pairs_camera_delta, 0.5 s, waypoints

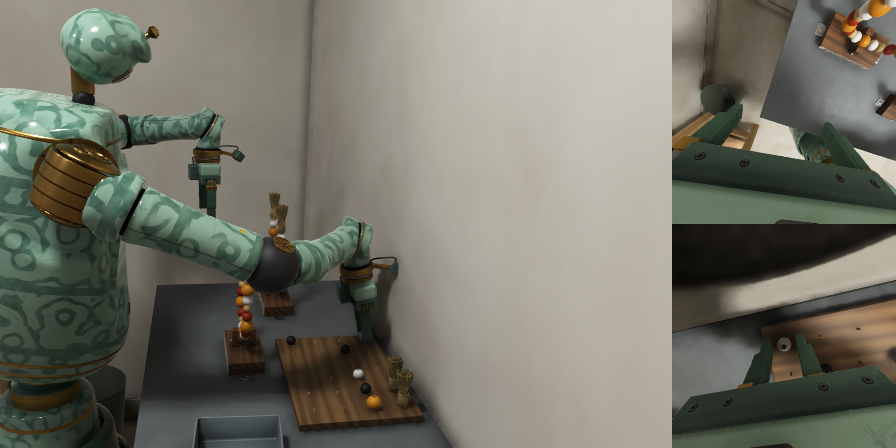R 60 226 1294, 13 95 30, 23 26 -94, 33. L -326 -38 1533, -6 97 25, 36 25 -90, 110. Base. Camera 583, 6 -97 -25

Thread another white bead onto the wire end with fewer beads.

R: position x=-1 y=+10 z=+3 rotation rx=+0.0 ry=+0.0 rz=-0.1 | L: position x=+0 y=+0 z=+0 | base forward=+0 left=+0 turn_left=+0.0
